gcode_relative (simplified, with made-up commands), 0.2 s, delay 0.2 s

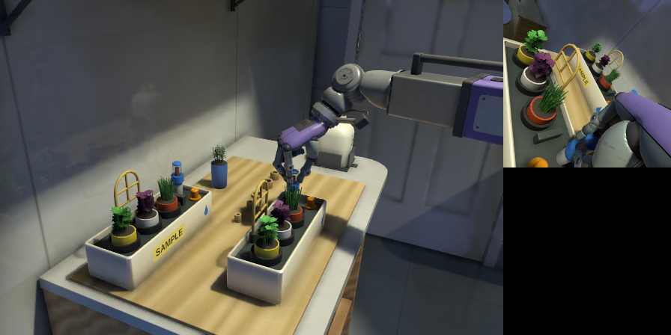R 689 78 132, 3 1 -100, 55 84 3, 11, tips 15 34 122, 24 60 122, 6 60 122, -8 28 65, -17 31 57. Camera 230 766 519, 59 -70 -41, -75 -66 3

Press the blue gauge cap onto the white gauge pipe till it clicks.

G91 G1 X-0.2 Y0.3 Z-2.6 A0.0 B0.0 C0.0 S0.0
